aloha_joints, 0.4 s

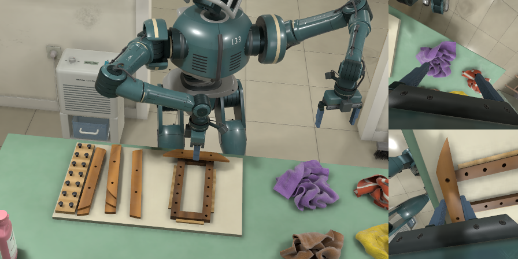R joints 102 34 -111 122 -90 72 11, 353 -102 846, 1 0 -100, 97 -24 1, 34. L joints -30 129 32 100 122 -81 28, 438 338 1018, 0 0 -100, 0 100 0, 110. Torso joints 323. Base. Camera 1766 -457 2218, -73 18 -66, 18 98 6
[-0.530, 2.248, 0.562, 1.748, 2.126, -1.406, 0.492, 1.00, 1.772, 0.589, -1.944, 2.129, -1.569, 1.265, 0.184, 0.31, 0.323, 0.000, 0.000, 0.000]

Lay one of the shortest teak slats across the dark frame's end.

[-0.530, 2.248, 0.562, 1.747, 2.126, -1.406, 0.492, 1.00, 1.760, 0.590, -1.949, 2.123, -1.580, 1.257, 0.188, 0.20, 0.323, 0.000, 0.000, 0.000]
